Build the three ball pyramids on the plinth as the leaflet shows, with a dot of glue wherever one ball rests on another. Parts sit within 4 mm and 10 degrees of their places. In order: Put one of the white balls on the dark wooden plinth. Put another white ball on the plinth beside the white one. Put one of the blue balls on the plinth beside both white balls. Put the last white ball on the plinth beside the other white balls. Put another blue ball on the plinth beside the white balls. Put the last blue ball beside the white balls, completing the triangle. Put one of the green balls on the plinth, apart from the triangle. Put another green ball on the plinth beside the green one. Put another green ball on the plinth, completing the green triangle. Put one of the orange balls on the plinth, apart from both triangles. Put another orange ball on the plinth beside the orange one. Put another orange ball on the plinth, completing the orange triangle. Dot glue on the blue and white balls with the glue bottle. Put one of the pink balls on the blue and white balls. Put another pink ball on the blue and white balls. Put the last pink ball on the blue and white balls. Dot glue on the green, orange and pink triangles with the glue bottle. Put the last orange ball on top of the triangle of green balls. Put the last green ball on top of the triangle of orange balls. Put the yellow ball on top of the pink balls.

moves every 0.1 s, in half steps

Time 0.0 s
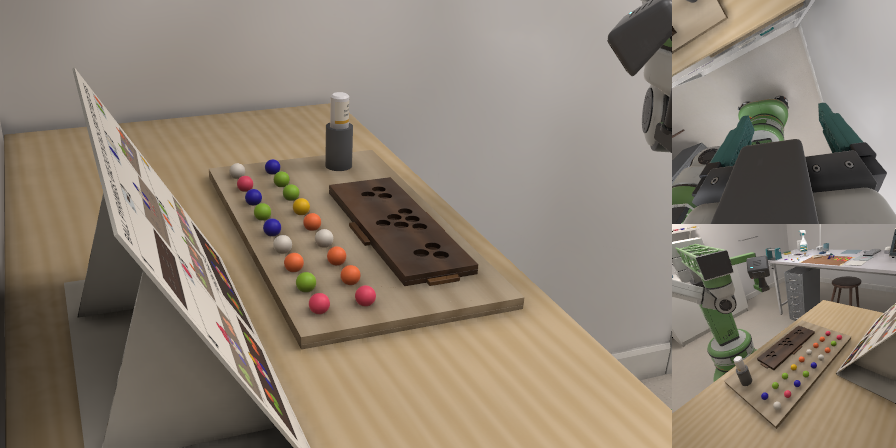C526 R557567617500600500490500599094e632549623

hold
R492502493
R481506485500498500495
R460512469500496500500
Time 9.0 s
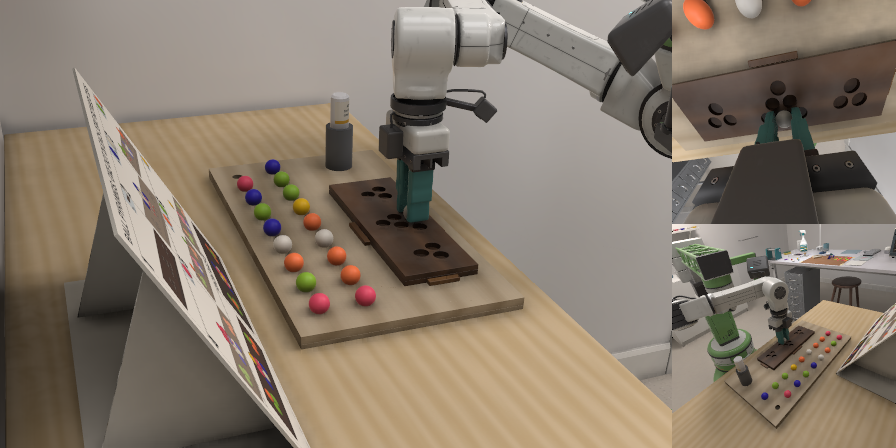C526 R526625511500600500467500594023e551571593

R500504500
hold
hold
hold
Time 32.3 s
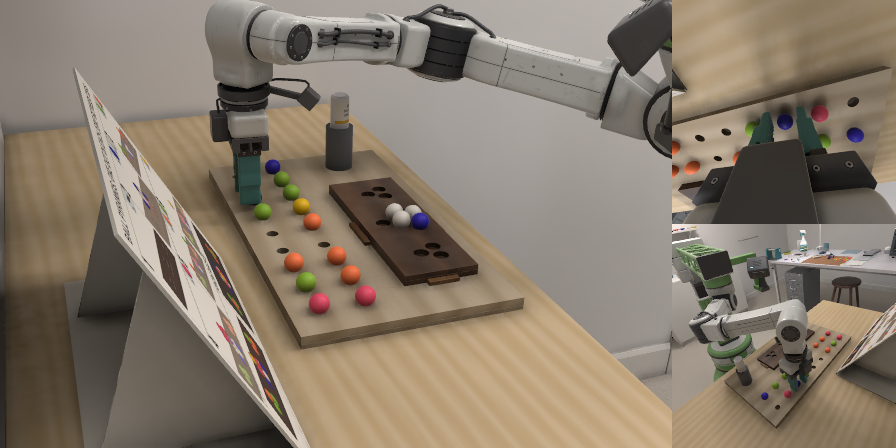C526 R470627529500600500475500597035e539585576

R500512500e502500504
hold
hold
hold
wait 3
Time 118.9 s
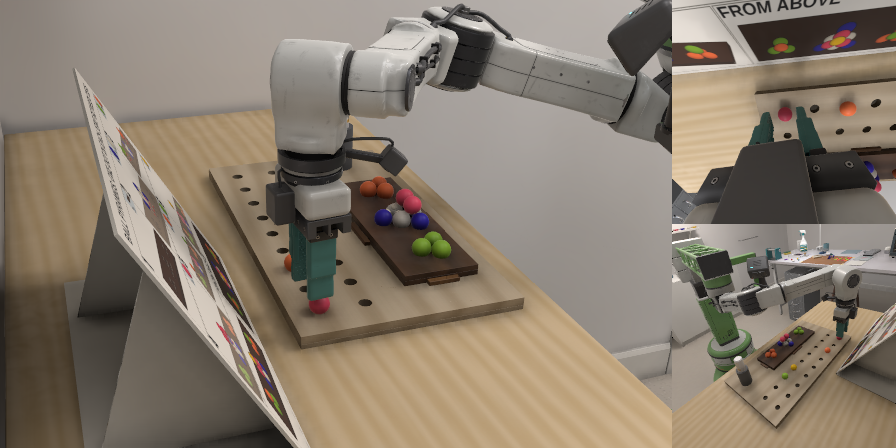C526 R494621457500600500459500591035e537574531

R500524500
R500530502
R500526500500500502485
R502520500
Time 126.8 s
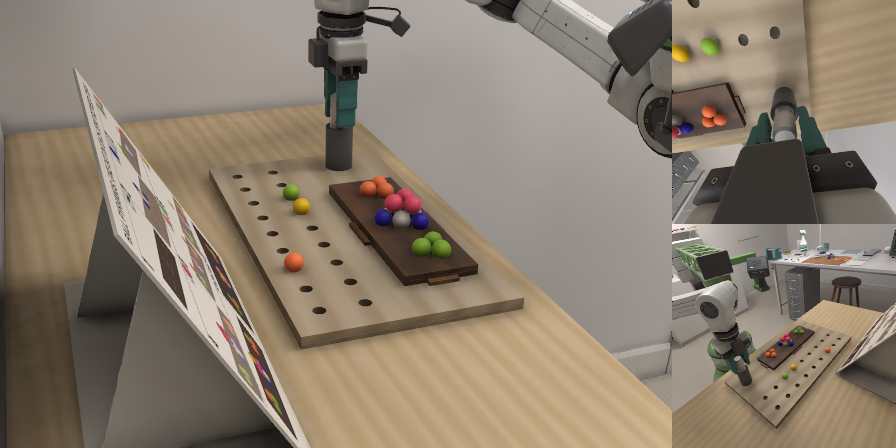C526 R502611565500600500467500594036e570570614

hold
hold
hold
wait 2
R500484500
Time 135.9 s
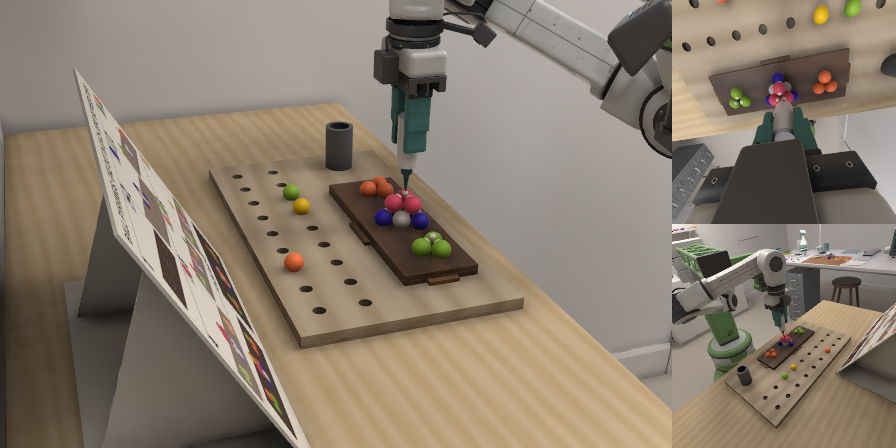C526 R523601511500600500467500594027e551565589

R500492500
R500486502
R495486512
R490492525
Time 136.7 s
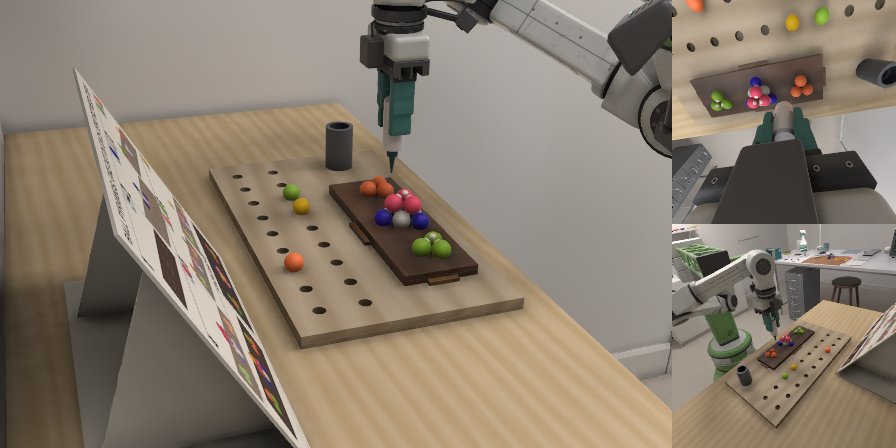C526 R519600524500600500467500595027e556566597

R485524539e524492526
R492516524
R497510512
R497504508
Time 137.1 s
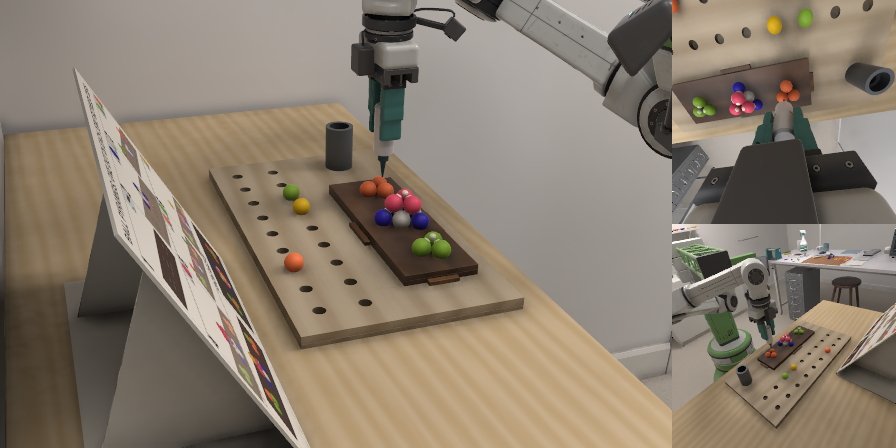C526 R517604530500600500467500594027e560566602

hold
hold
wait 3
R502506498
R504512498
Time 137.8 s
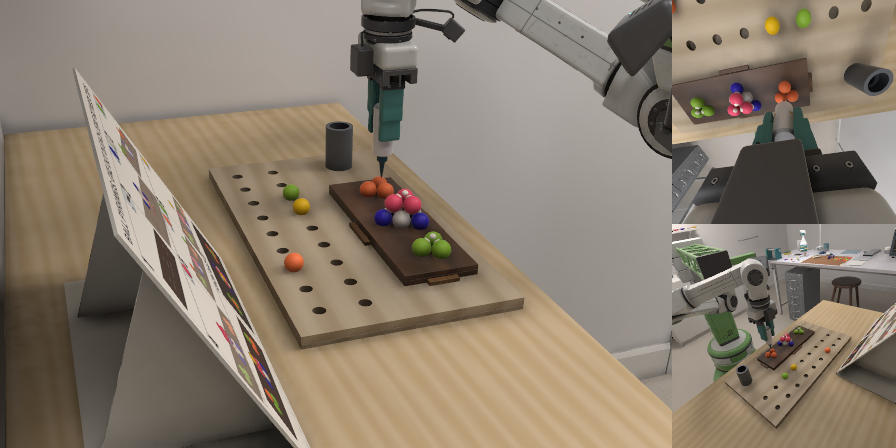C526 R517604531500600500467500595027e560567602

hold
hold
R500492500
R498486500
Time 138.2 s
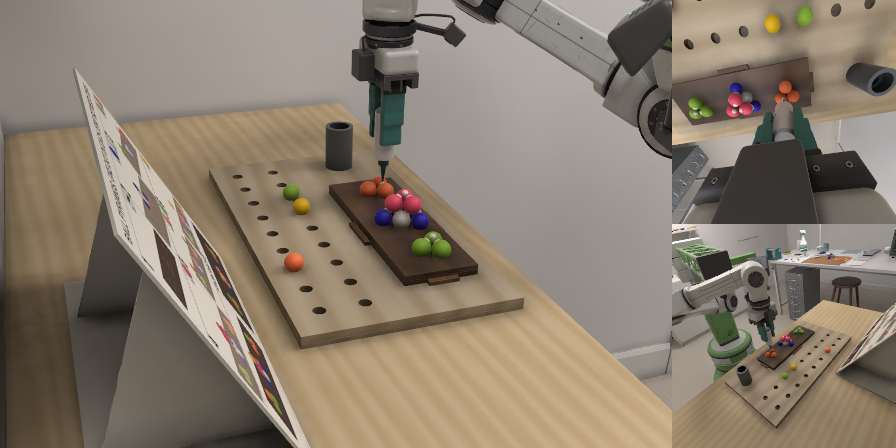C526 R517605530500600500467500595027e560567602

R488488501
R480496505
R486506503
R494512502
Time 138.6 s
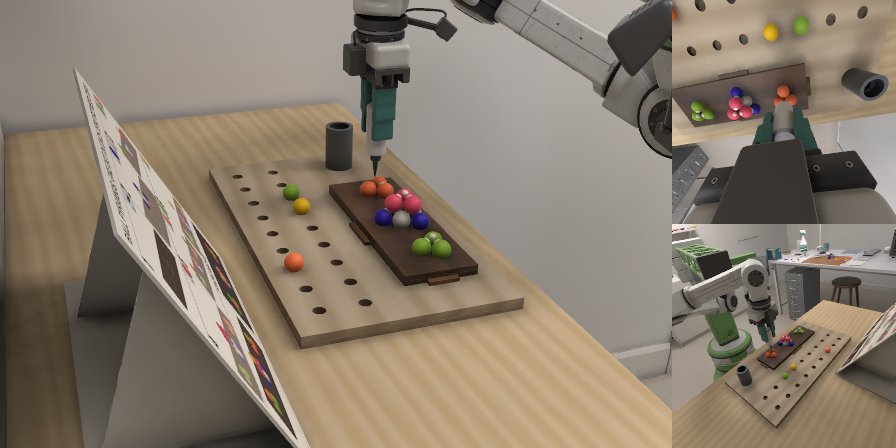C526 R514604531500600500467500595027e559567601

R500510500
R500502500
R500492500
R502486502
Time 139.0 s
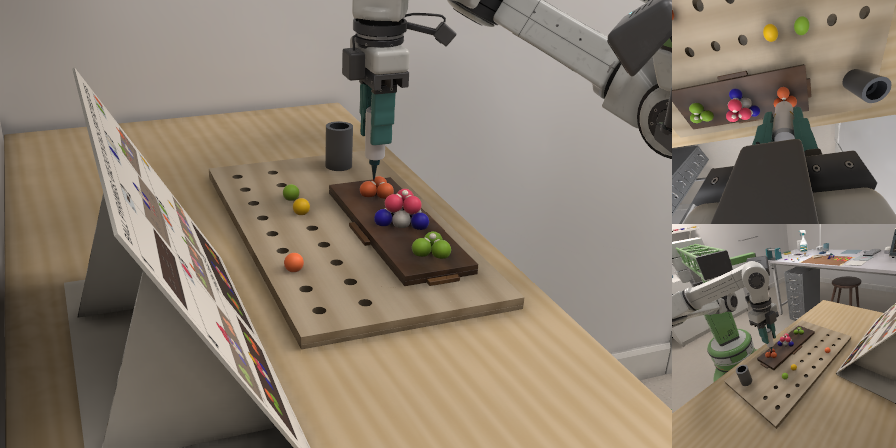C526 R514605531500600500467500595027e558568601

R509488509
R513496515
R511506513
R504512504
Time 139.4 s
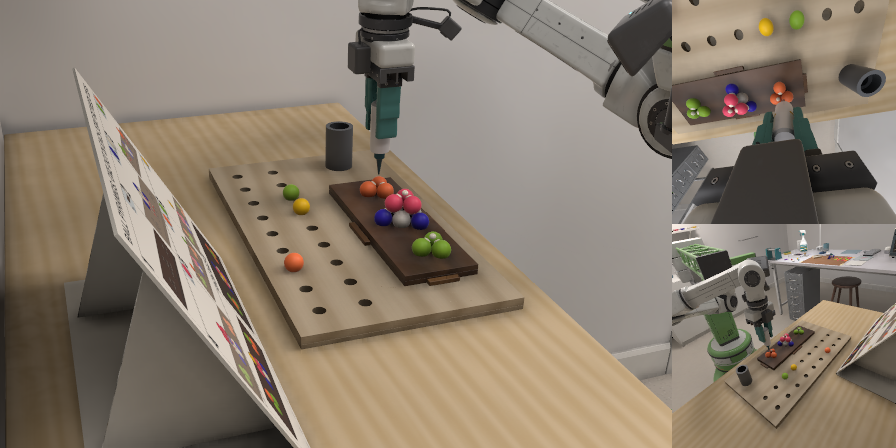C526 R516604533500600500467500595027e560568603

R500510500
hold
hold
hold
R500492500
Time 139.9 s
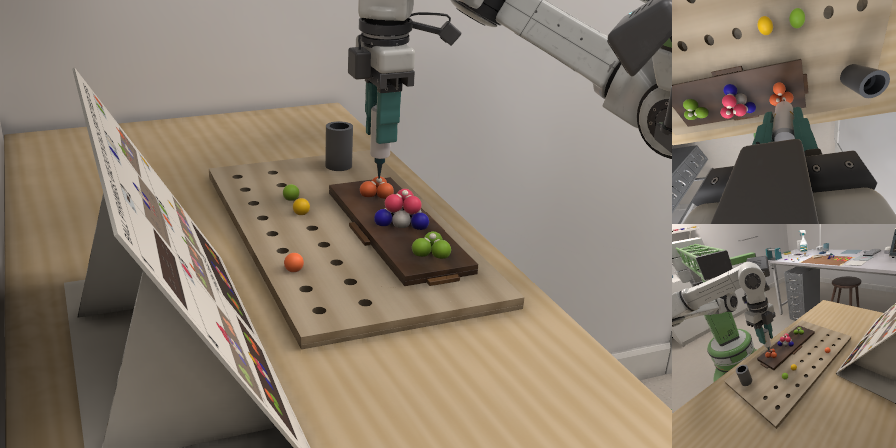C526 R516606533500600500467500594027e560569604

R500484502
R497476508e508482499
R493470520
R481460541
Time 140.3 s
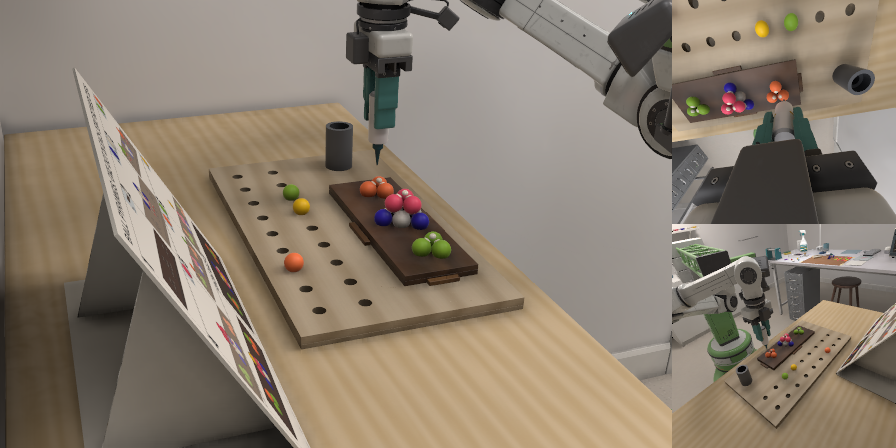C526 R515600536500600500467500594027e562566604

R472452562
R465460580e521490517
R460476588e531478520
R460490586e529482518
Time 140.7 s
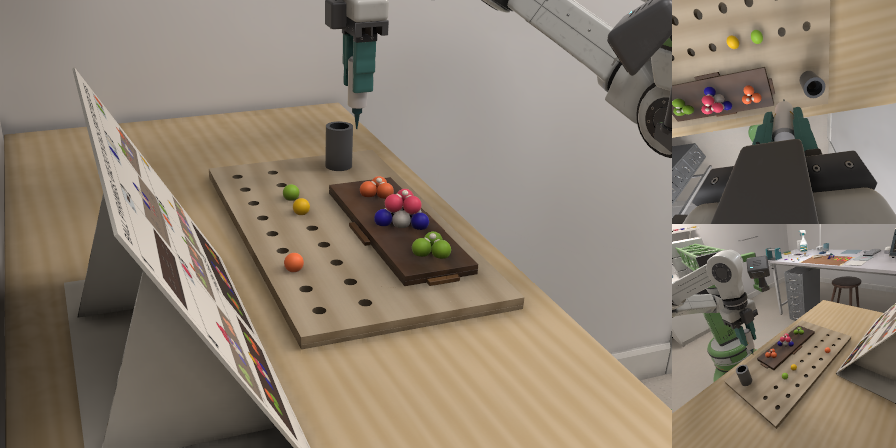C526 R507593553500600500467500595027e566563607

R465498578e517500515
R474504558e507510513
R481506539
R491506519
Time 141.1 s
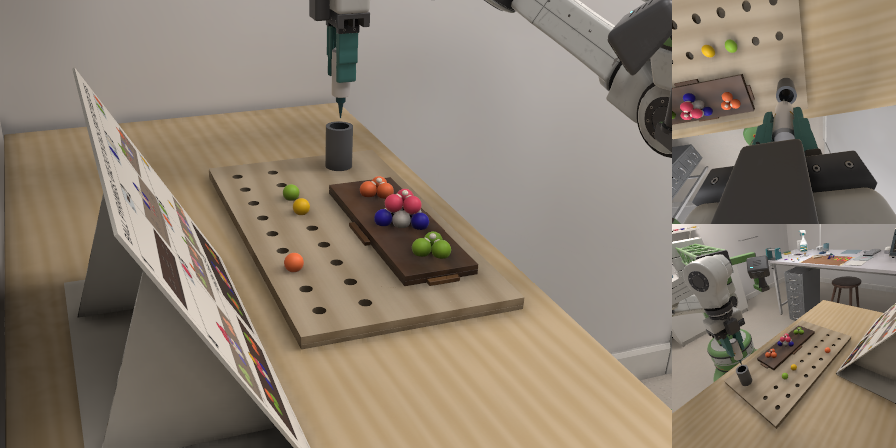C526 R502594564500600500467500594027e569564610

R495508508
R500504502
hold
hold
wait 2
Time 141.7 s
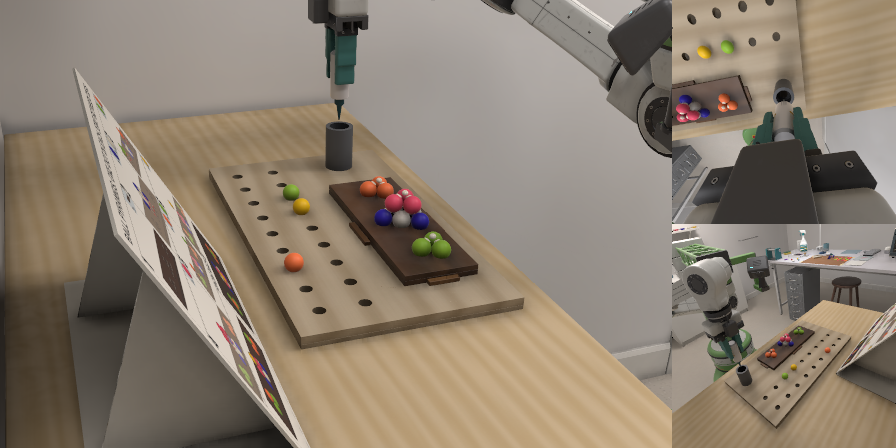C526 R502595565500600500467500595027e569565610

R502516500
R502534500
R502546500
R500550500
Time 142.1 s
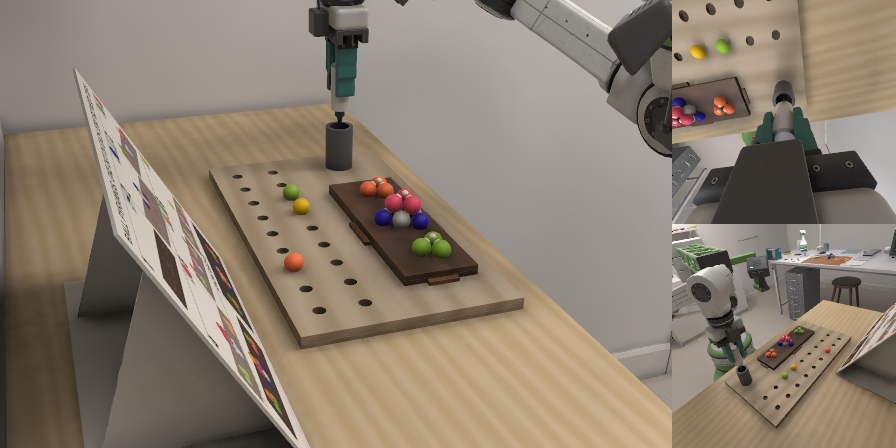C526 R502601565500600500467500594027e569569612

R500546500e503518510
R500538500e508500507
R500526500e510488503
R500518500e510488503
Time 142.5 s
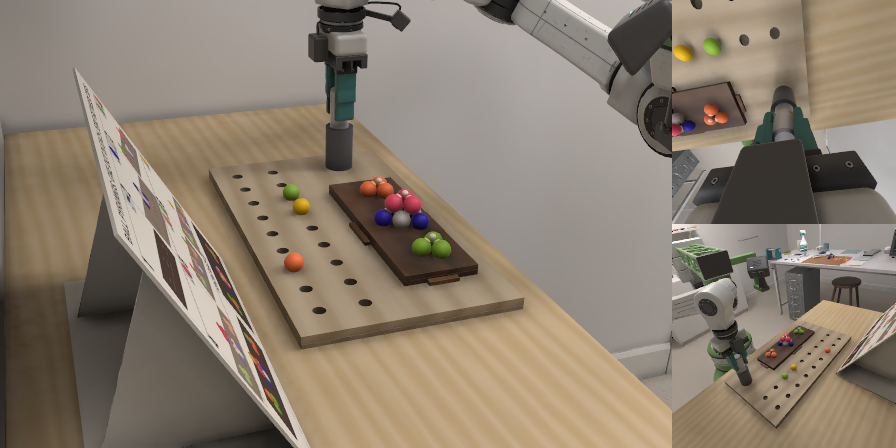C526 R502610565500600500467500594027e570570614

R502510500
R502506500500500500517
hold
hold
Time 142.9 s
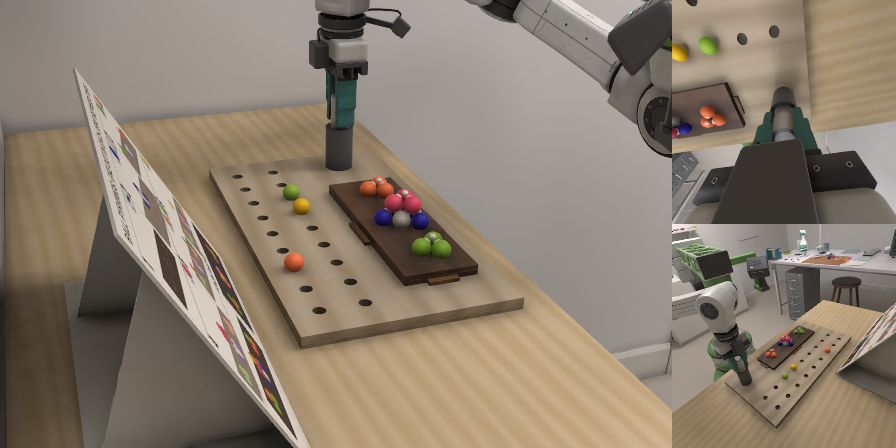C526 R502611565500600500467500594027e571570614

hold
hold
hold
hold
hold
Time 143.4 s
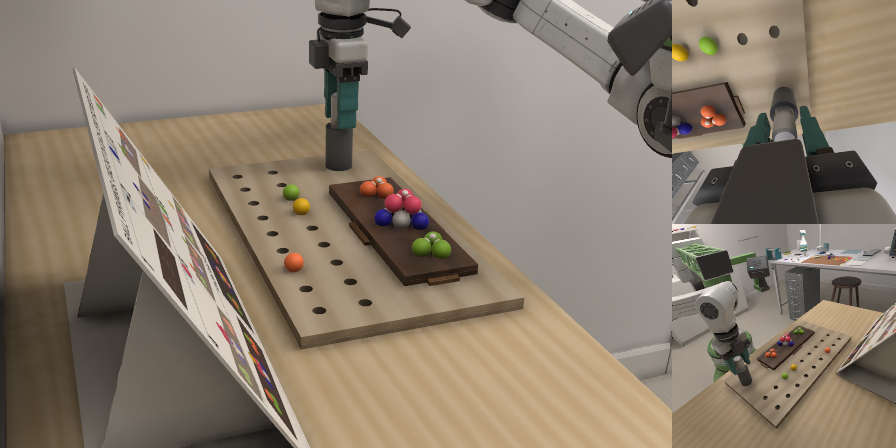C526 R502611565500600500467500594044e571570614

R484496495
R465494486
R444494464
R438494442500500500497e438494436
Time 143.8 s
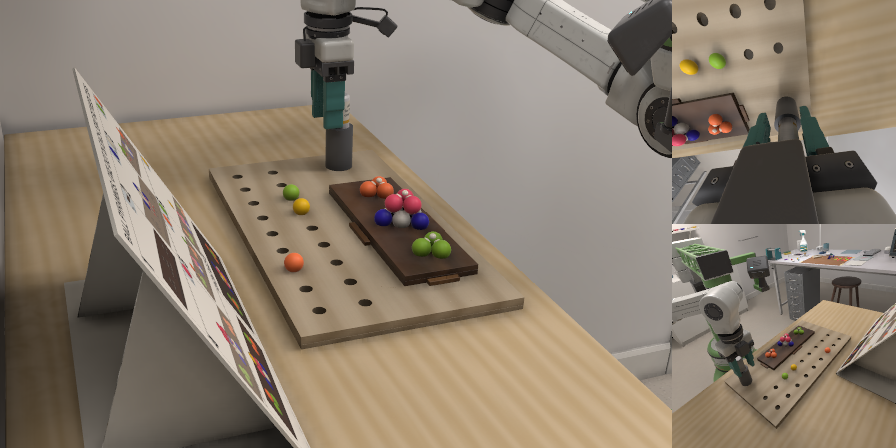C526 R495610561500600500467500595044e565570609

R454500415e442492432
R477506396e450494437
R491512387e456498439
R498512386e458500437
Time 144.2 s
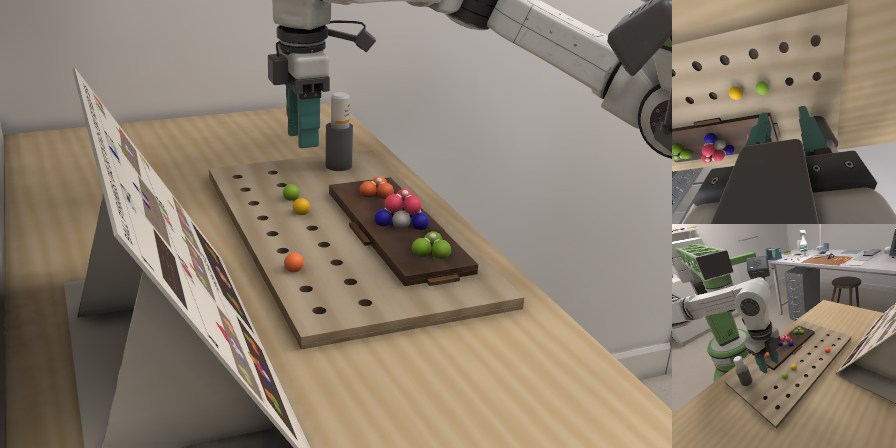C526 R488612541500600500467500595041e553569595

R500512386e460502435
R499512388500500500497e462502431
R499512388e465500426
R500512386
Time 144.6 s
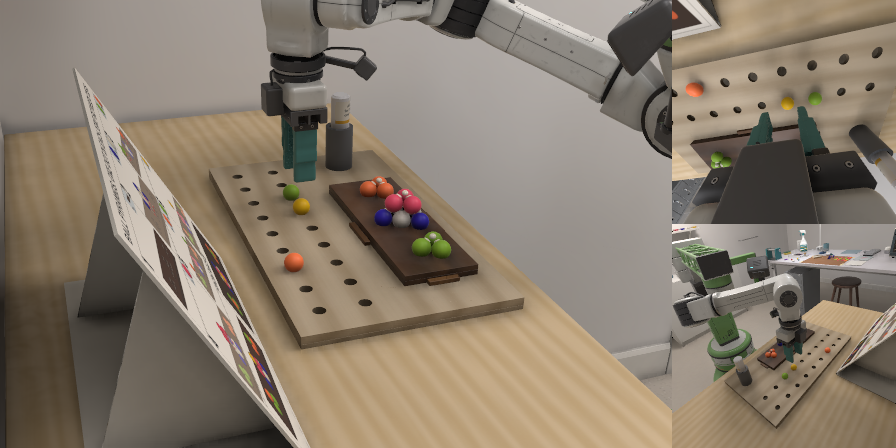C526 R488614517501600500467500595038e545569580

R502512386
R501512388498500502497
R501514396e477506416
R498516406e483506421
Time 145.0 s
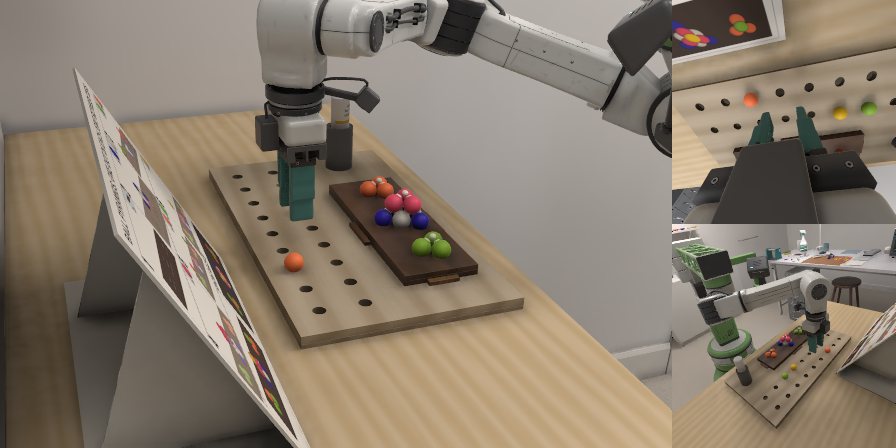C526 R488617493500600500467500595035e539571562

R499516428500500500500e488508437
R501516452
R502512476
R501510492
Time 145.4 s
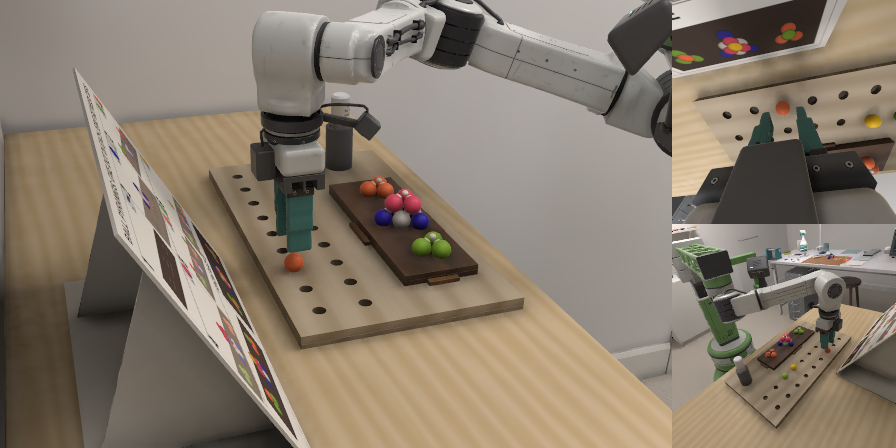C526 R488621482500600500468500595035e537572552

hold
hold
hold
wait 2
R500512500
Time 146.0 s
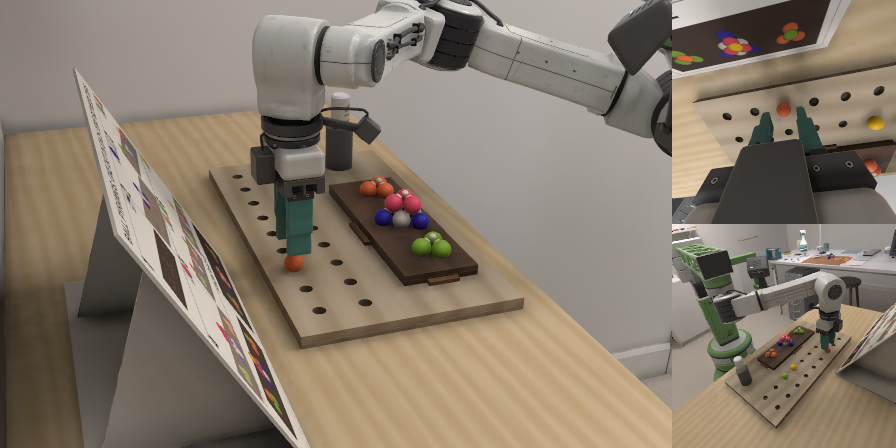C526 R488621482500600500467500595035e537573552

R500524500
R500530500
R502526500500500500484
R502518500
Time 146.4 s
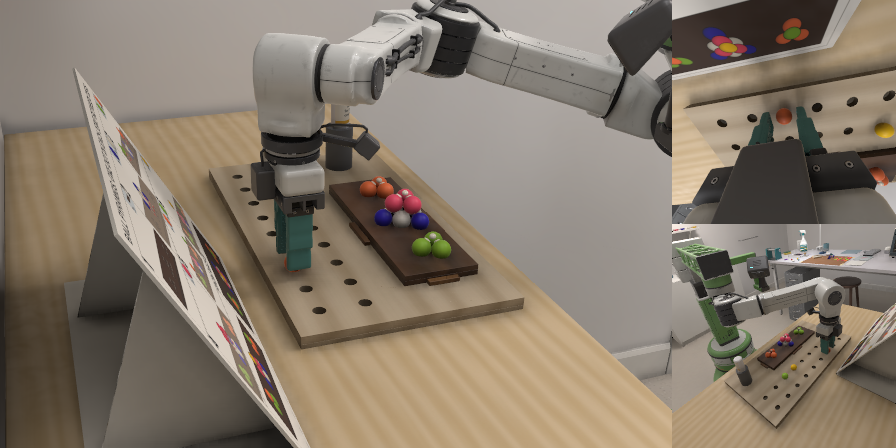C526 R488627482500600500468500595035e536576553

R500510500
R500504500
hold
hold
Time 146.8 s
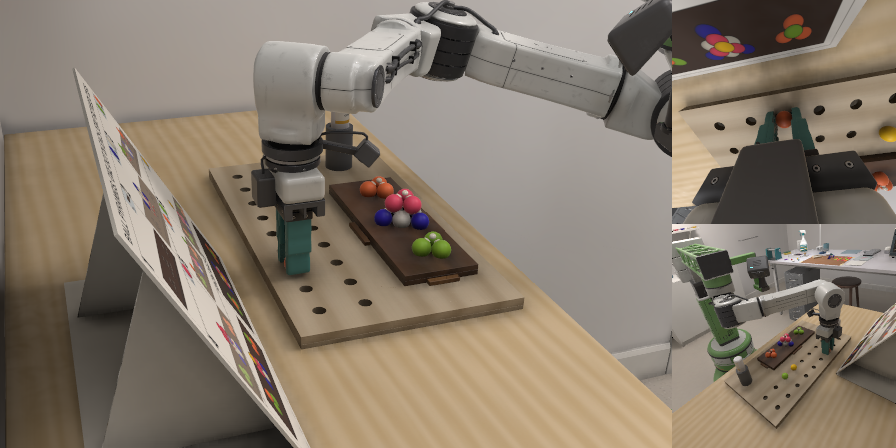C526 R488628482500600500467500595023e536577553

hold
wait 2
R500482500
R504462500
R520436503e512460505
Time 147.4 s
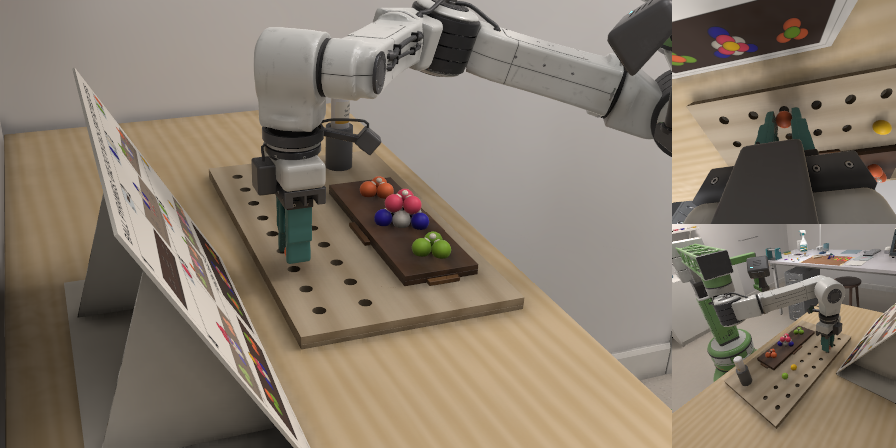C526 R488623482500600500467500595023e536575553

R540424507e519448517
R569436511e522452538
R595464514e521464553
R609484517e522472560
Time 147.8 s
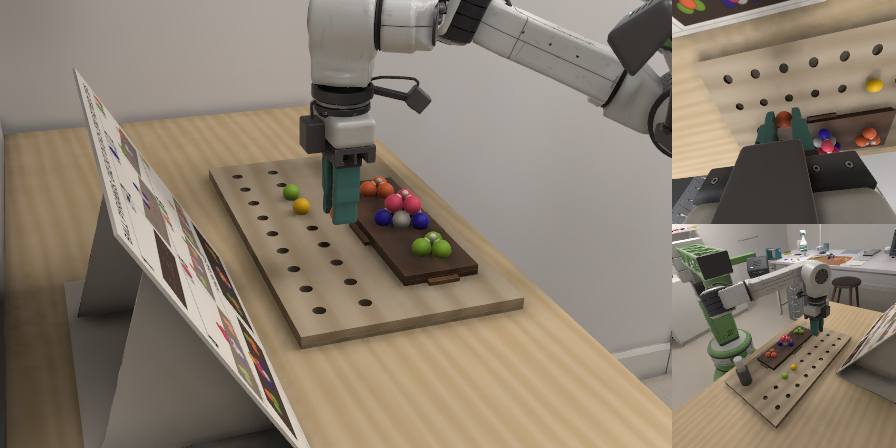C526 R504612484499600500467500595023e540566560

R611494517e523474554
R605502517e511500547
R595504514e501520538
R573510511
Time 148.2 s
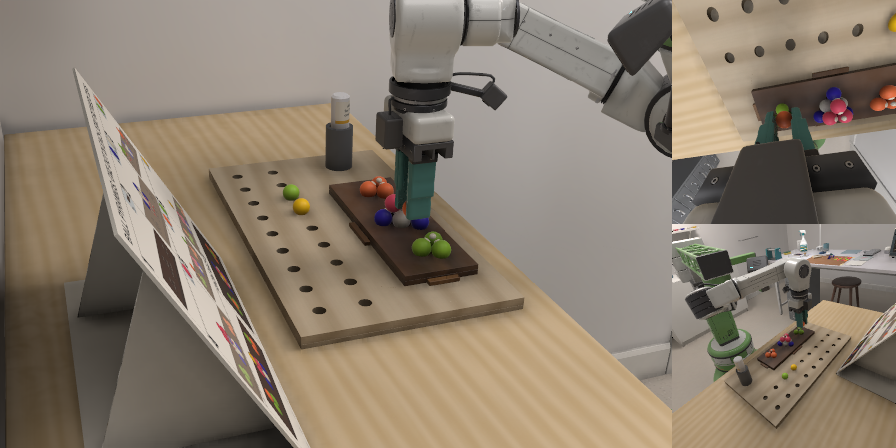C526 R525612487500600500467500595023e543564570

R550512507
R526512504
R510510503
hold
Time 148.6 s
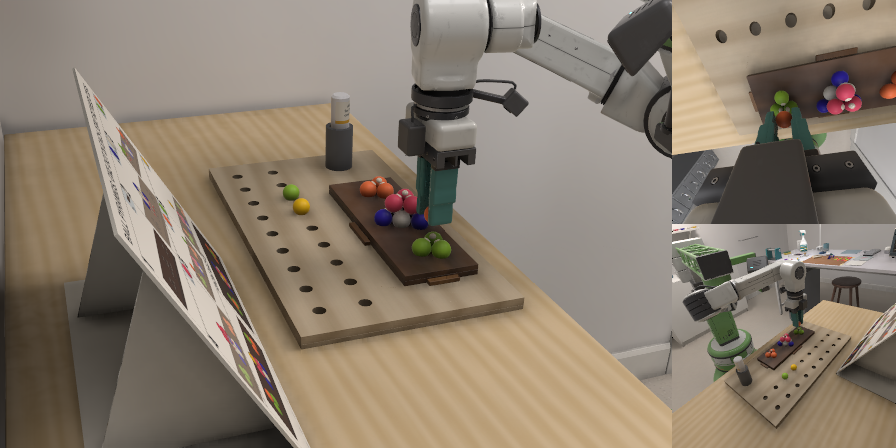C526 R530615488500600500467500595023e543566573

hold
R500500498
hold
hold
hold
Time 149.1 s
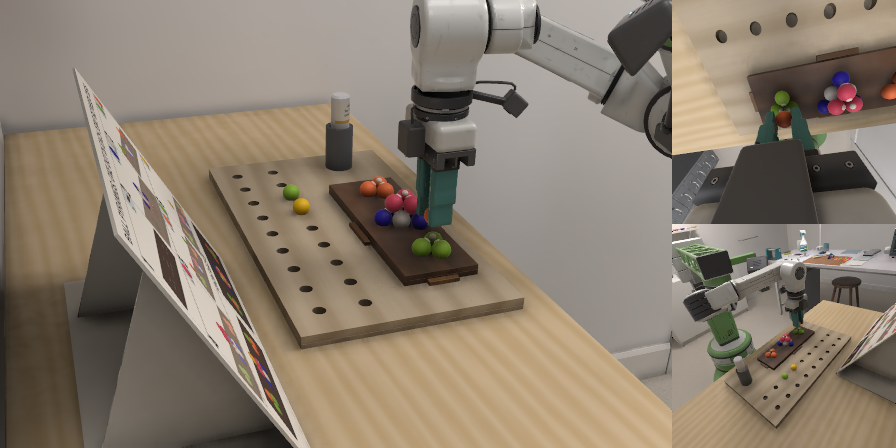C526 R530615488500600500467500595023e543566573

R500510500
R500520498
R502524498
R502520498
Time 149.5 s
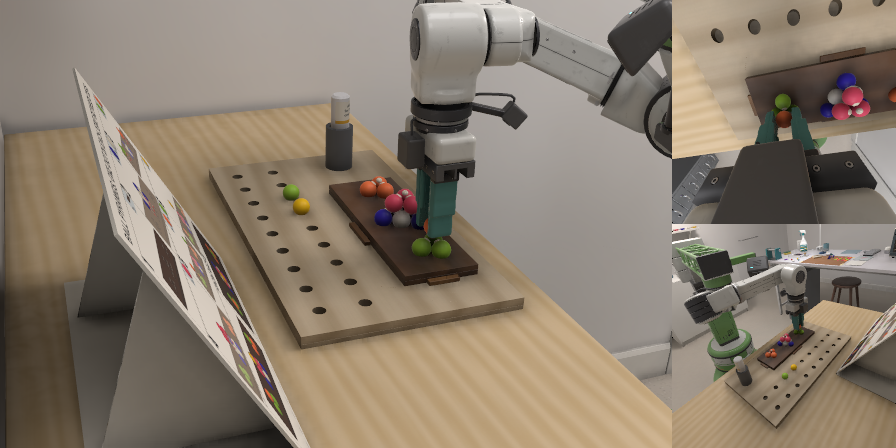C526 R530619488500600500467500595023e543568572

R500514500
R500510500500500500512
hold
hold
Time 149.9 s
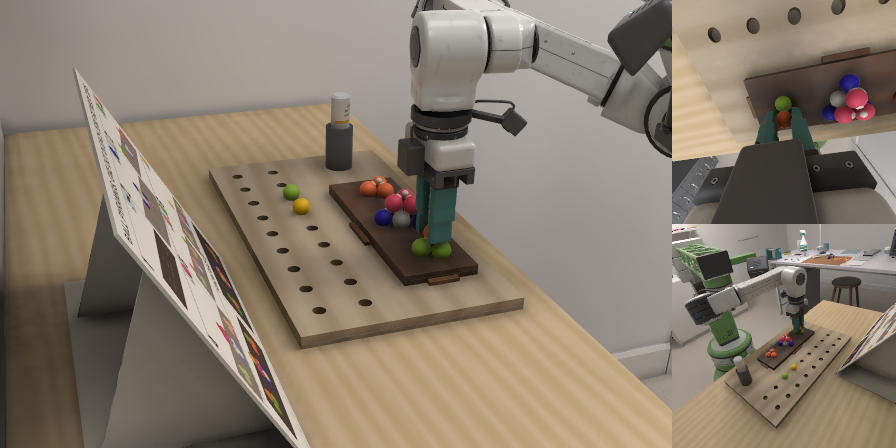C526 R530620488500600500467500595023e542569573

hold
hold
hold
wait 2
R500484500
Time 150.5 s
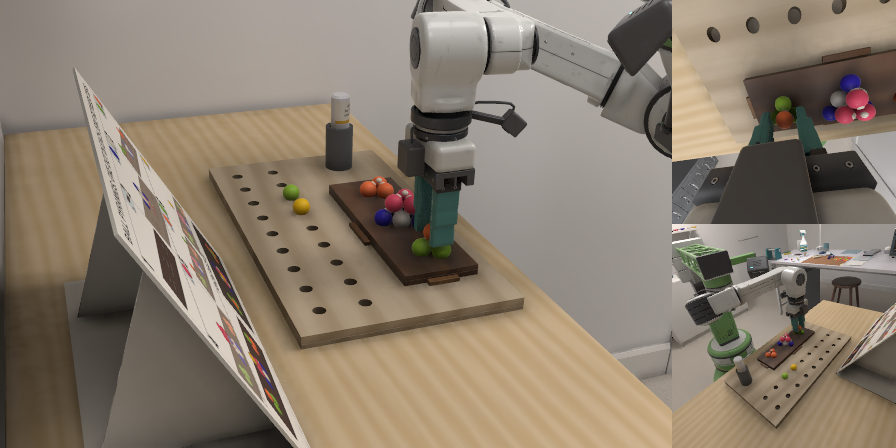C526 R530621488500600500467500595035e542569573

R496468506
R472460526
R449466551
R433478568e515504543
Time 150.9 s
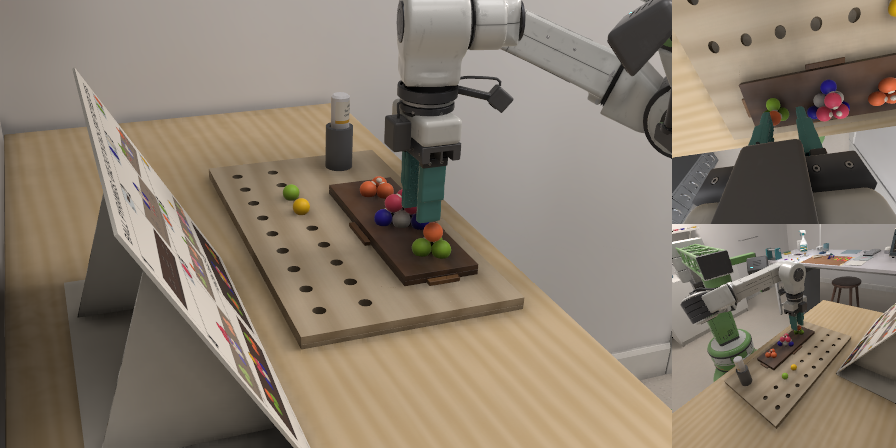C526 R526615491500600500467500595035e544567576

R427490575e515508545
R423498577e513512541
R423500577
R423500577
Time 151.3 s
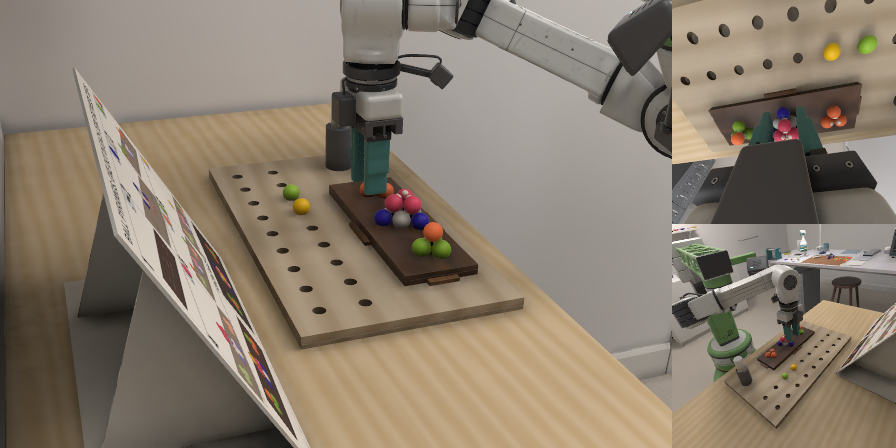C526 R509613509501600500467501595035e547570585

R423500577
R423502577
R425506575e503510512
R433516568
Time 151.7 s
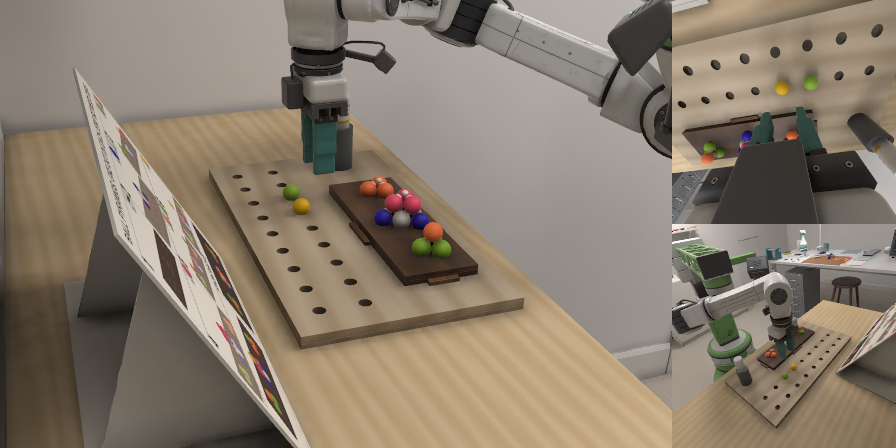C526 R493613526501600500467501595035e548574589

R446528555
R468536534
R485532515
R494522504
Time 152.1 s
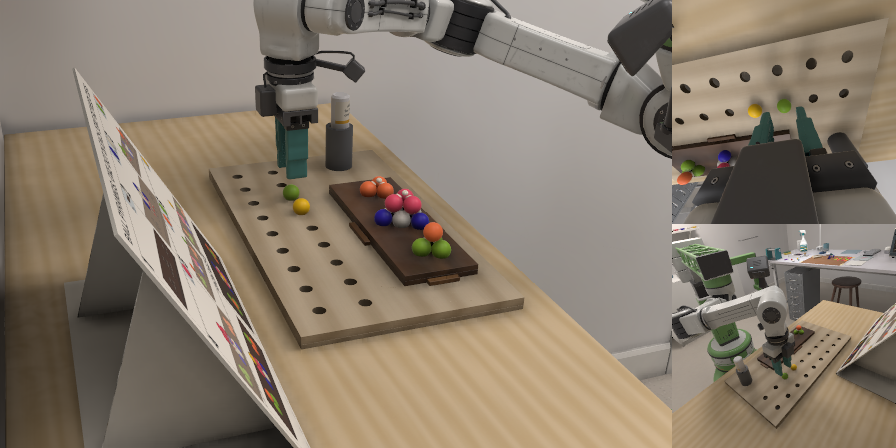C526 R485620534501600500467500595035e547579590

R498510500
hold
hold
R500500500
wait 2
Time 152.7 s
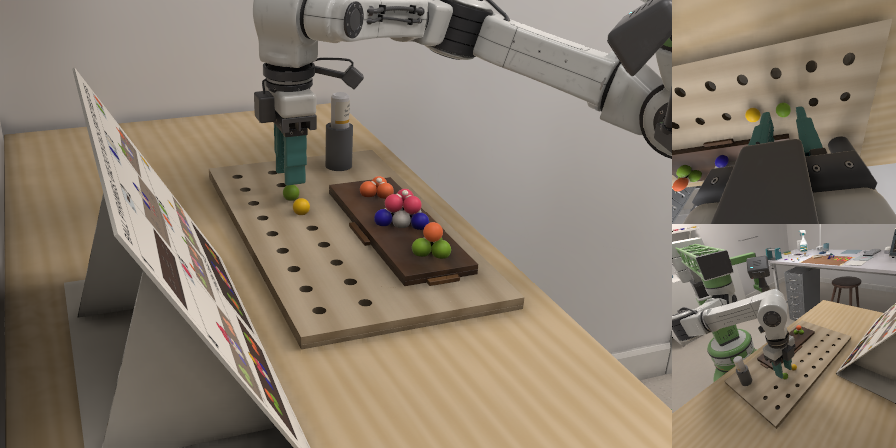C526 R484621534500600500467500595035e547579591

R502512498
R502524496
R500530498
R500526500500500500485
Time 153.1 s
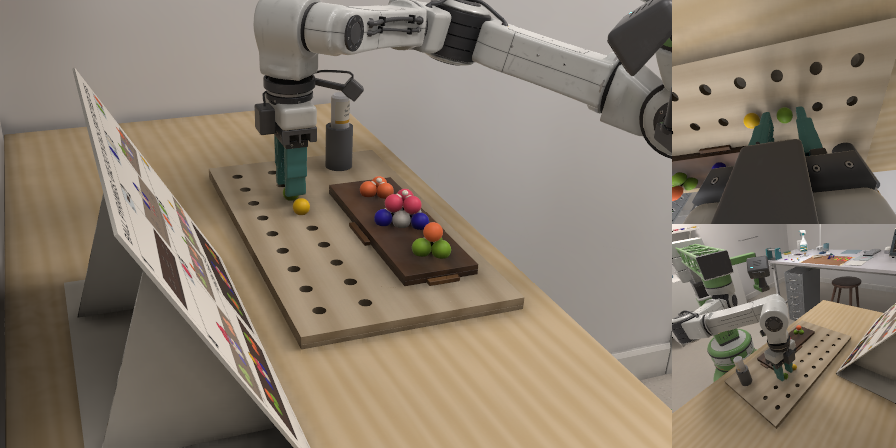C526 R484626533500600500467500595035e547582591

R502518500e502504504
R502510500
R500504500
hold
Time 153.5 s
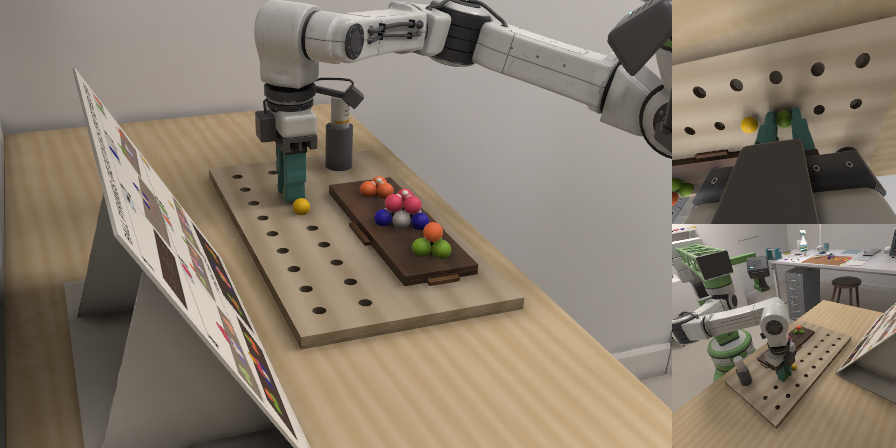C526 R485628534500600500468500595023e547583592

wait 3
R500484500
R504464498
R520436499
R540422499e519452511
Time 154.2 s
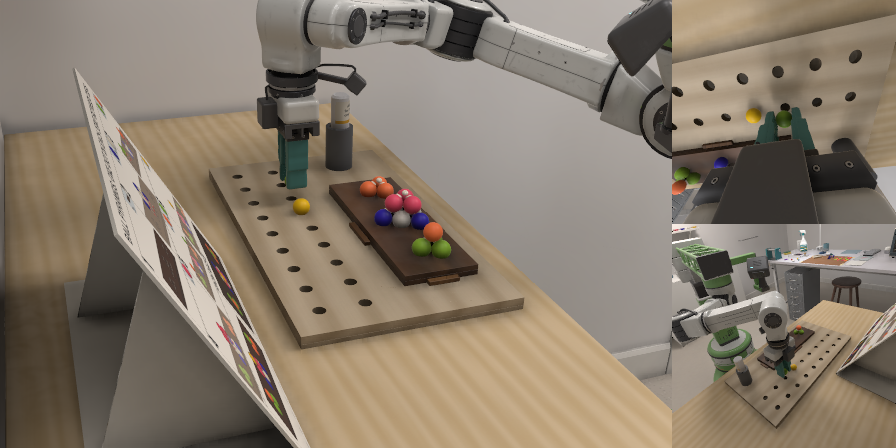C526 R486621533500600500467500595023e548579591

R570436497e530456528
R595464494e537470541
R601488495e539484547
R594500496
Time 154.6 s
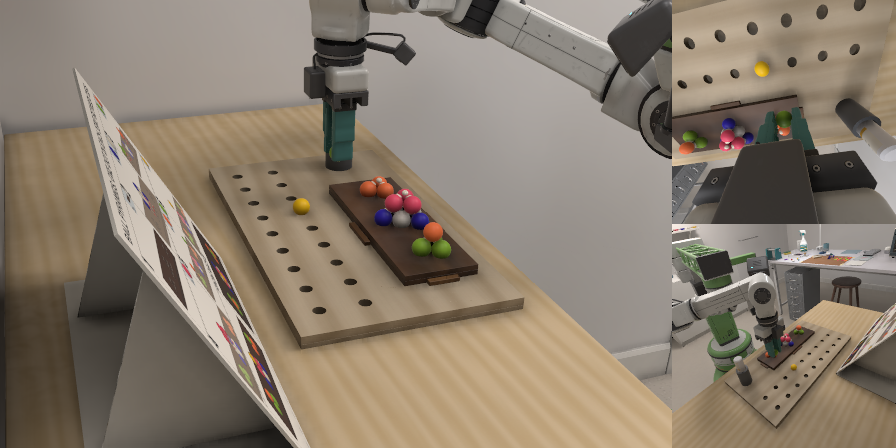C526 R504612532499600500467500595023e555572599

R574508497
R550512497
R526512498
R508510499
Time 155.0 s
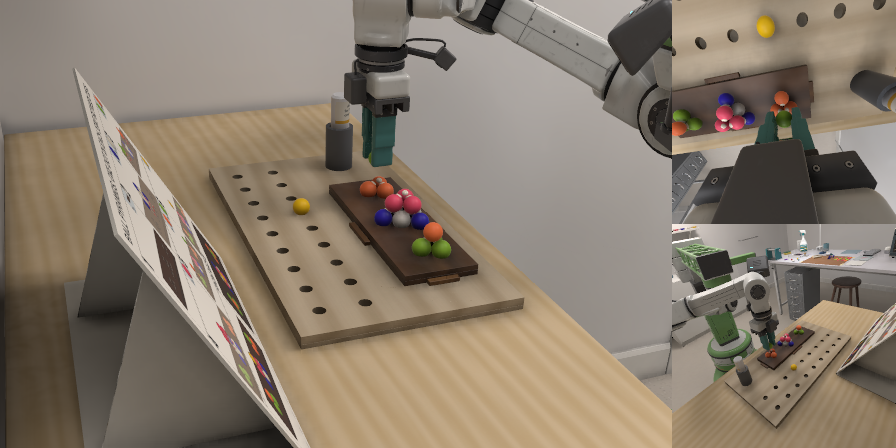C526 R515614532500600500467500595023e559572604

R500506500500500500500
hold
hold
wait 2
R502508498
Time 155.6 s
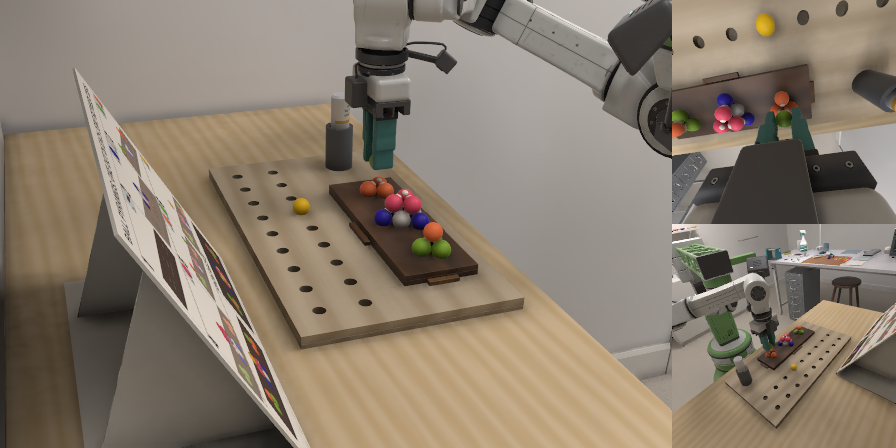C526 R515615532500600500467500595023e559573604

R504518498
R502524498
R500522500
R500514500
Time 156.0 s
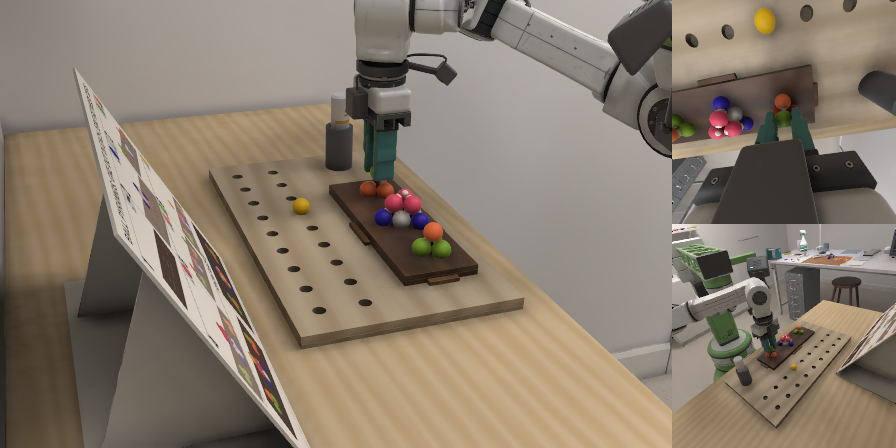C526 R515619531500600500467500595023e558576604

R500508500500500500512
hold
hold
hold
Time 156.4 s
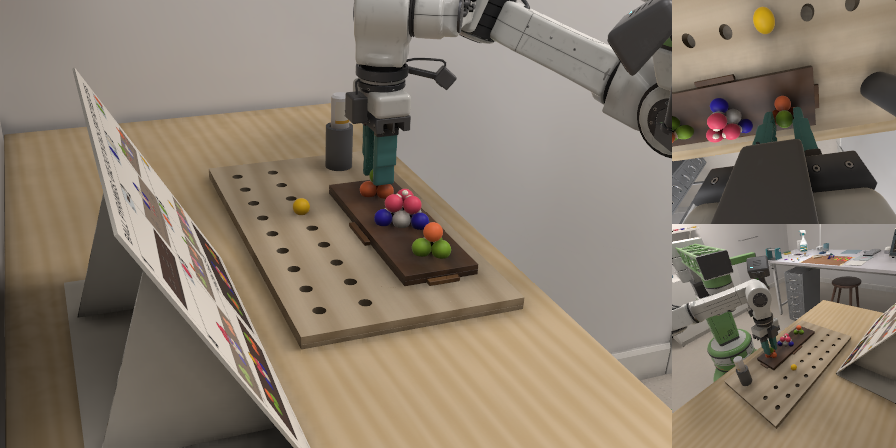C526 R515620531500600500467500595031e558576605

hold
hold
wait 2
R500486500
R496470500
